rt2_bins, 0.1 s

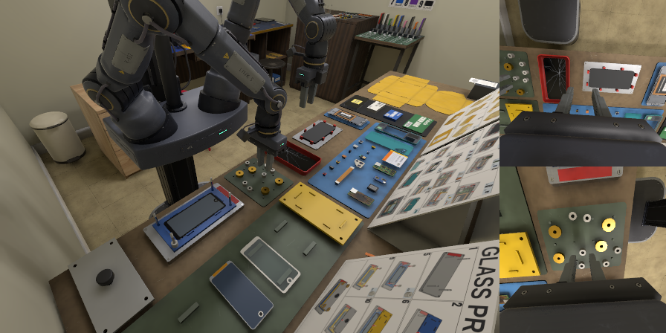R 389 56 56, 0 0 -100, -100 -1 0, 24. L 349 302 172, 0 0 -100, 1 100 0, 35. Base. Camera 755 -377 533, -54 54 -65, 70 72 1

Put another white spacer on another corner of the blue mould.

0 128 128 121 128 128 128 199 128 128 128 128 128 128 174 128 128 128
